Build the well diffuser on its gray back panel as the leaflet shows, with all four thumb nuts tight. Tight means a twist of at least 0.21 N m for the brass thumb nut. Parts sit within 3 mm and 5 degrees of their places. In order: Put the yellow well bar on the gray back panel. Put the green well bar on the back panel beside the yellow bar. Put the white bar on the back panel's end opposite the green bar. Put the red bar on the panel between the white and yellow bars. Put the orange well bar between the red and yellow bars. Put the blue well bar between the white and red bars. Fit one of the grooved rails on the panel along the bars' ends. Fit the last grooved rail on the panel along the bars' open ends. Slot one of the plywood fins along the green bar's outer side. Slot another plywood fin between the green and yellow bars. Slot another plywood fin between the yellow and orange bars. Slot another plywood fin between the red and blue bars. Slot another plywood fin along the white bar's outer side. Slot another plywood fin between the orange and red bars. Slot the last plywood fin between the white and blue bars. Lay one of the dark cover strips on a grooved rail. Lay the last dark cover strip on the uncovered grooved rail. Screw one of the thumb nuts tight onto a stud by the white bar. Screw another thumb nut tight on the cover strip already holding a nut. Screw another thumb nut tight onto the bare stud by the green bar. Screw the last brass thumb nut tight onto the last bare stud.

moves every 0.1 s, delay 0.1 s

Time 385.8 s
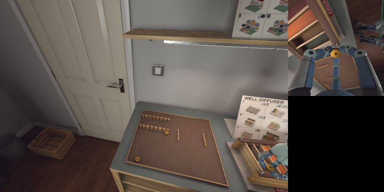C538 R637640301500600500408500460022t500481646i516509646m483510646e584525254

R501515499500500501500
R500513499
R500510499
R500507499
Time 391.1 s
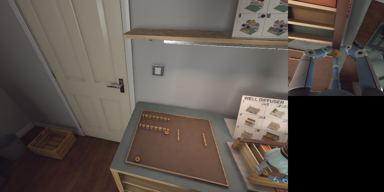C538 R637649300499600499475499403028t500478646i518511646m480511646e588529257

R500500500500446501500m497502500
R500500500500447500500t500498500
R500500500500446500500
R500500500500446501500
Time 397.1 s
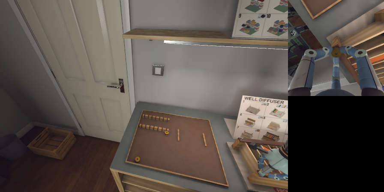C538 R636649300499600498599502516022t500481646i517509646m484510646e588529258

R500500500500553499500
R500500500500554499500
R501500499500553499500
R500500499500553499500
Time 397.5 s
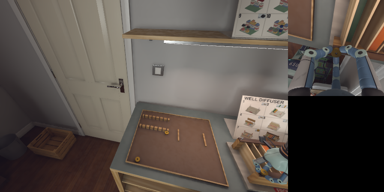C538 R636649300499600498579500439022t500481646i517509646m484510646e589529258

R500500499500553499500
R500500499500553500500
R500500499500553500500
R500500499500553499500
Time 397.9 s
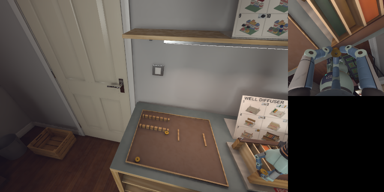C538 R636649300498600499500499400022t500481646i517509646m484509646e589529257

R500500499500554499500
R500500499499541500500
R500500499499519500500
R500500500500505500500
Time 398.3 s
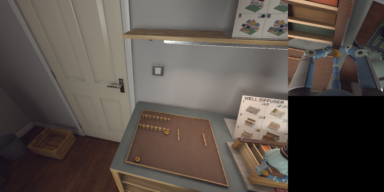C538 R637649300499600499446499416022t500481646i516509645m484509646e588529257

hold
Rt500508497i491498497m508493496
R500499499t500504498i496499498m504497498
R500498499t500501500i500499500m501500500
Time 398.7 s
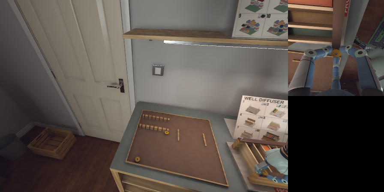C538 R637649300499600500445499417023t500480647i516510646m483509646e588529257

R500498499500487500500t500498500i502501500m499501500
R500498500500466500500t500496500i504502500m497502500
R500499500500452500500t500496500i504502500m497502500
R500500500500447501500t500497500i502501500
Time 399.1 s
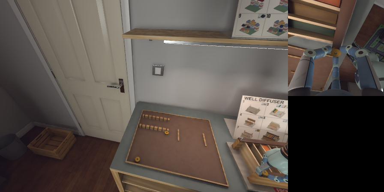C538 R637649300499600499486499401030t500477647i520511646m481511647e588529257

R500500500500447501500t500498500i501501500m498502500
R500500500500447500500i501501501m498502500
R500500500500446500500t500499500i502501501
R500500500500446501500
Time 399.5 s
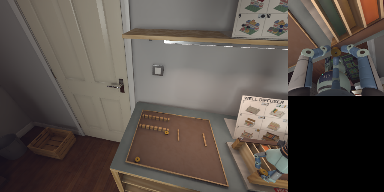C538 R637649300499600499563499422034t500475647i521512646m478513647e588529257

R500500500500447501500i501501500
R500500500500448501500
R500500500500448501500
R500500500500447501500
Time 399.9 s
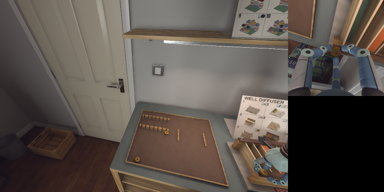C538 R637649300499600498598501482035t500474647i522513647m478513647e588529258

R500500500500447500500
R500500500500447500500
R500500500500447501500
R500500500500447501500
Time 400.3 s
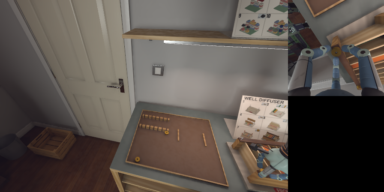C538 R637649300500600498581501559035t500474647i522513646m478513647e588529258

R500500500500447501500
R500500500500447501500
R500500500500447500500
R500500500500447500500
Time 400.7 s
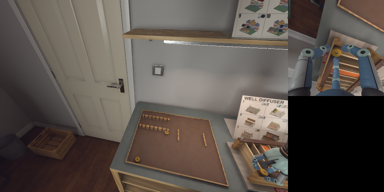C538 R637649300500600498502502600035t500474647i522513646m478513647e588528257

R499500500500447501500
R500500500500447501500
R500500500500447500500
R500500500500448500500
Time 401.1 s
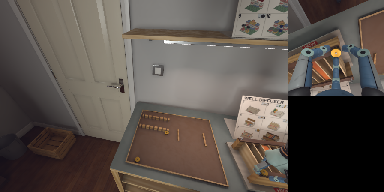C538 R637649300500600499436501577035t500474647i522513646m478513647e588528257

R500500500500447501500
R500500500500447501500
R500500500500447500500
R500500500500446500500
